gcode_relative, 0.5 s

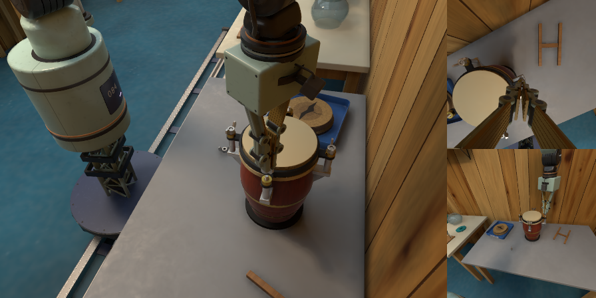R 675 -440 998, -1 1 -100, -70 -72 0, 3. Base. Camera 678 -870 1470, -13 68 -72, 99 13 -7

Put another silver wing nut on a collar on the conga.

G91 G1 X0.9 Y-0.3 Z-20.1 A0.0 B0.0 C0.0 S0.0
